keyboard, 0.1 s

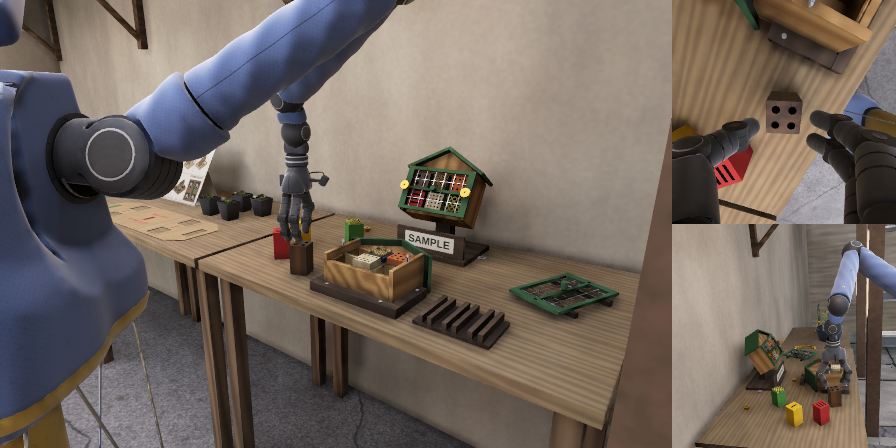R -105 358 1154, 0 100 -1, -33 0 -94, 58, tips 0 -41 176, 15 40 179, -15 39 178. Base. Camera 480, 0 28 96, 100 1 0

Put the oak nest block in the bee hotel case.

> d2 f8 s1
